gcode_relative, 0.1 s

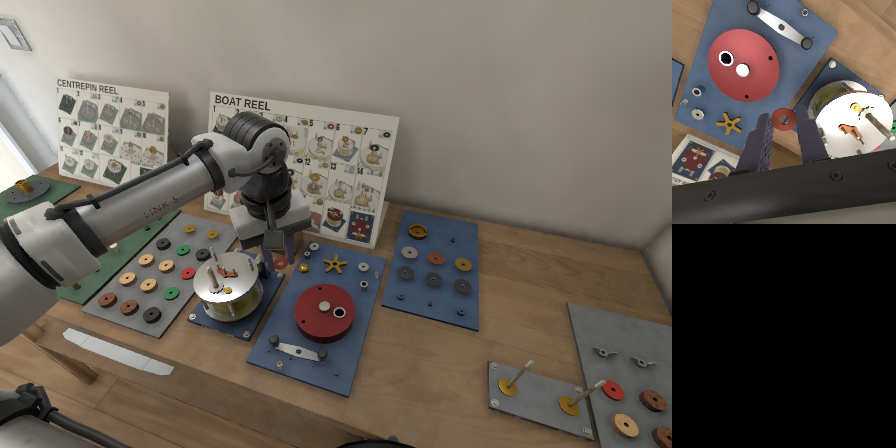R 565 231 179, 0 -1 -100, -71 71 -1, 25. Base. Head 18 43. Camera 249 26 603, 70 23 -68, 31 -95 0

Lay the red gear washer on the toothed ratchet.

G91 G1 X-8.1 Y24.2 Z2.0 A-0.2 B-0.1 C-1.2 S21.8
